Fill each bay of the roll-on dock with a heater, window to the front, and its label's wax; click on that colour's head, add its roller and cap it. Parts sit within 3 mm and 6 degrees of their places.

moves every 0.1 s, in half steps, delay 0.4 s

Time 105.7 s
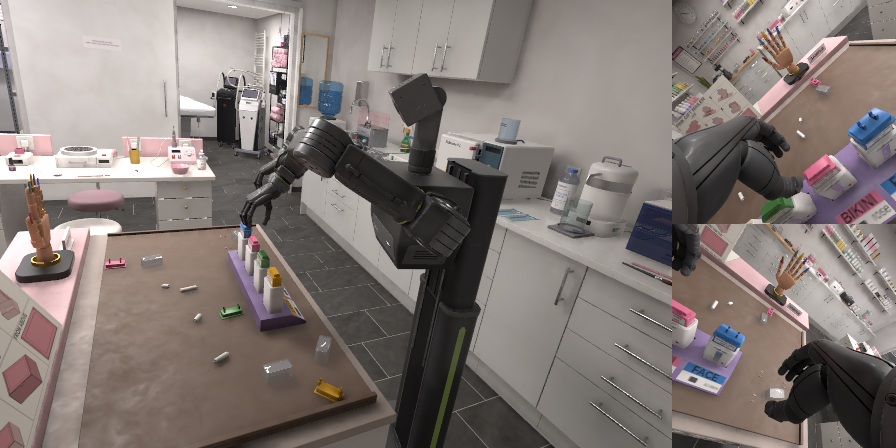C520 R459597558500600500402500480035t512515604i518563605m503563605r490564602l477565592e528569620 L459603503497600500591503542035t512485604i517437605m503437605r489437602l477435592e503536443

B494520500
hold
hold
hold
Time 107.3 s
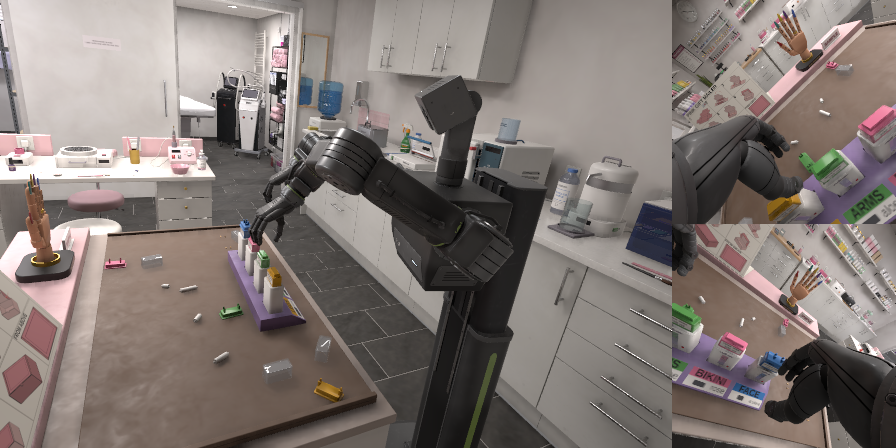C520 R467597536500600500401500486035t512515604i518563605m503563605r490564602l477565592e535565599 L468603480497600500593503537035t512485604i517437605m503437605r489437602l477435592e514535419

R477498395500548502500e412380367 L481564396500550500500t501492499i500504500m500503500
R477500395500548502500e427380352 L481580396498550500500t500505501i500499500m500500501
R479508395500548502500e437396335 L481590396498550498500i500499500
R477530395500548502500e443418322 L482590394498548498500m500499500
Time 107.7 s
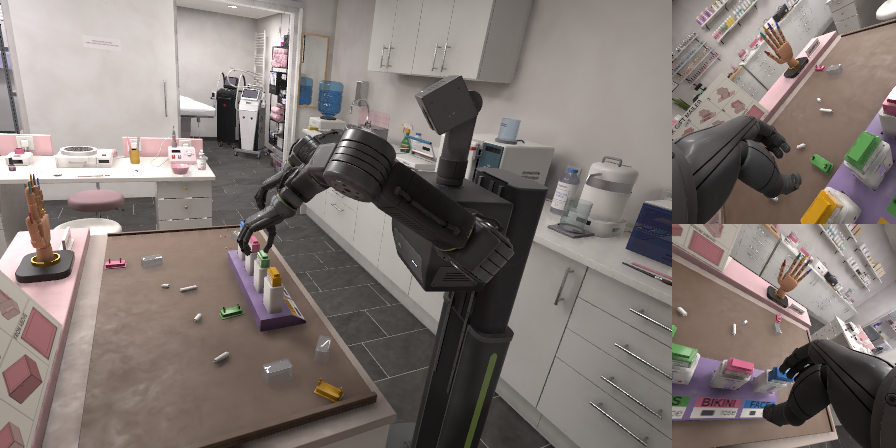C520 R463597519501600500401501511046t512510604i518569605m503569605r490569602l477571592e518548586 L464606464498600501599502511025t513477603i517441605m503439605r489439602l476437592e518535400

R477554395500548502500e446446313 L480590393500548500500
R477576395500548502500e444482310 L479590395500550500500e529586420
R477588395500548502500e442520320 L479588397500548500500e529590429
R477594395500548502500e443554335 L481576406498544500500e527588440
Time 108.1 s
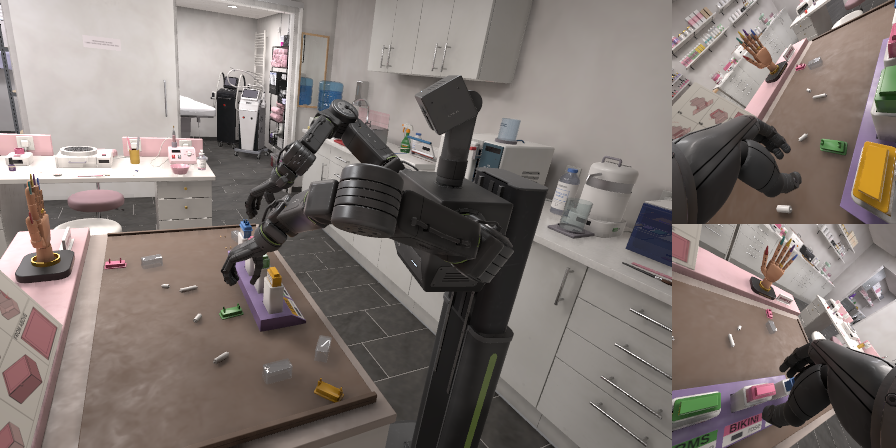C520 R460598504501600500406500535047t512509604i518569605m503569605r490569602l477571592e509533567 L461618449499600501599501485028t513481604i517440605m503440606r489439602l476437592e520542387

R477596397500548502500e448578348 L482558419498538502500e523568460
R478598399500546502500e458596358 L489536445498528502500e515542477
R481596406498544502500e470604371 L496518471
R487594428498534500500e478602403
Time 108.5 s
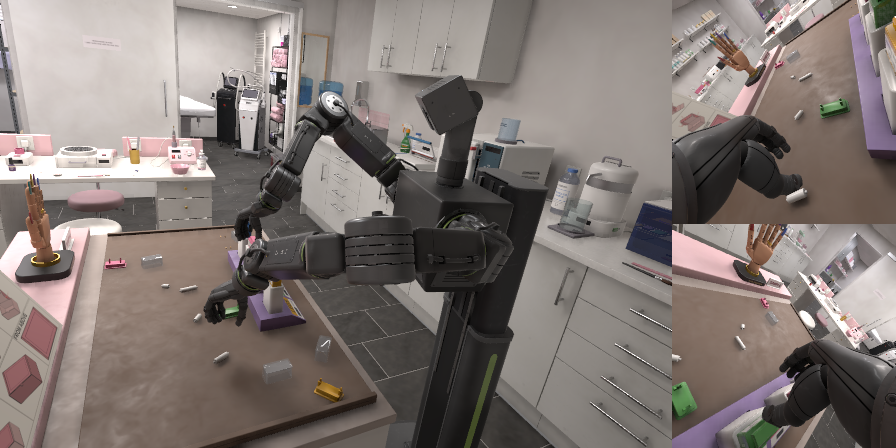C520 R455610487500600500420500560047t512509604i518569605m503569605r490569602l477571592e500527537 L457633432501600501591500458030t513482604i517439605m503439605r489439602l476437592e525555374

R491586455498522502500e483590437
R496568481e486568468
R499546496500504502500e490548488
R502524500e495526497
